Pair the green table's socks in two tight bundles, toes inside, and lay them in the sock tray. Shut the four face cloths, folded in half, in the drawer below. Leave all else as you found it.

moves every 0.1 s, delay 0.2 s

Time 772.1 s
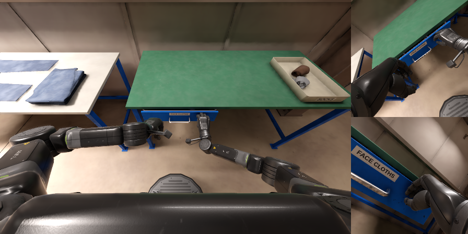C555 R540667363500564577500423564006t515536624i521557625m504558625r487558622l472560610e594615269 L481634318512599498487500401032t515477624i521430625m504430625r487429622l473427609e392589287 E500554

R500500507499501501500
R500500507
R500500506
R501500506
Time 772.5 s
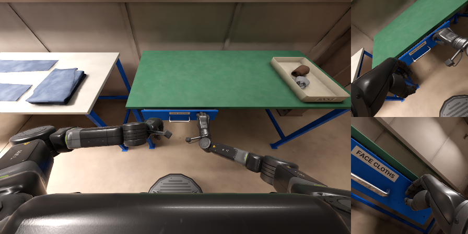C555 R540667366501564577500423564006t515536624i521557625m504557625r487558622l472560610e593615270 L481634318512599498487500401032t515477624i521430625m504430625r487429622l473427609e392589287 E500554

R501500506
R501500507m501503501
R500500507
R500500507e498497507
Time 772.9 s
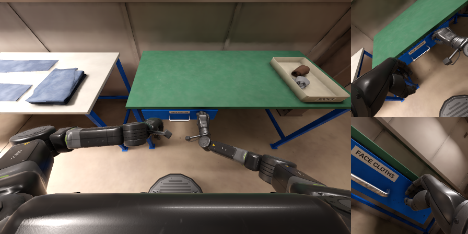C555 R540667367501565576501424565006t515536624i521557625m504557626r487558622l472560610e592615271 L481634318512599498487500401032t515477624i521430625m504430625r487429622l473427609e392589287 E500554

R500499508m500504501
R500500509
R500501509m499507503
R500500501500500500500m499509504
